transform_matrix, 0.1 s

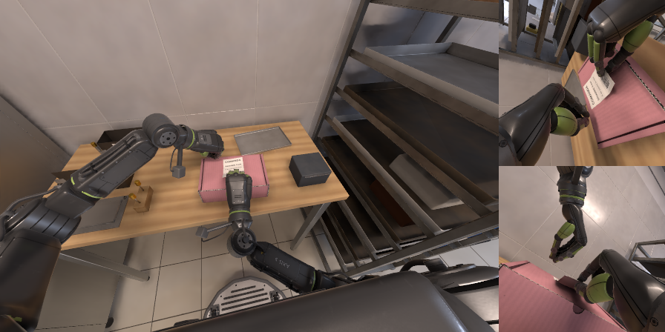R 455 -27 108, 88 -8 -47, 47 -6 88, 0, tips 15 41 124, 17 52 125, 7 45 63, -10 43 56, -22 41 51. L 537 33 131, 44 4 -90, -8 100 0, 0, tips 15 -41 124, 21 -51 126, 4 -50 125, -13 -51 122, -27 -53 109. Base. Head -11 49. Camera 99 -14 555, 65 -12 -75, -19 -98 0
right matrix: 0.102 0.466 0.879 0.455 0.995 -0.059 -0.085 -0.027 0.012 0.883 -0.469 0.108; gripper: 0.000; thumb: 0.015 0.041 0.124; index: 0.017 0.052 0.125; middle: 0.007 0.045 0.063; ring: -0.010 0.043 0.056; little: -0.022 0.041 0.051
left matrix: -0.895 -0.085 0.437 0.537 -0.074 0.996 0.041 0.033 -0.439 0.004 -0.899 0.131; gripper: 0.000; thumb: 0.015 -0.041 0.124; index: 0.021 -0.051 0.126; middle: 0.004 -0.050 0.125; ring: -0.013 -0.051 0.122; little: -0.027 -0.053 0.109
base: 0.000 0.000 0.000
head: -0.189 0.849

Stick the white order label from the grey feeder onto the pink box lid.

right matrix: 0.102 0.467 0.878 0.454 0.995 -0.058 -0.085 -0.026 0.011 0.882 -0.471 0.104; thumb: 0.016 0.050 0.120; index: 0.018 0.042 0.121; little: -0.021 0.041 0.051
left matrix: -0.895 -0.085 0.437 0.537 -0.074 0.996 0.042 0.033 -0.439 0.005 -0.899 0.131; gripper: 0.001; thumb: 0.016 -0.044 0.123; index: 0.020 -0.048 0.124; middle: 0.004 -0.049 0.125
head: -0.187 0.848
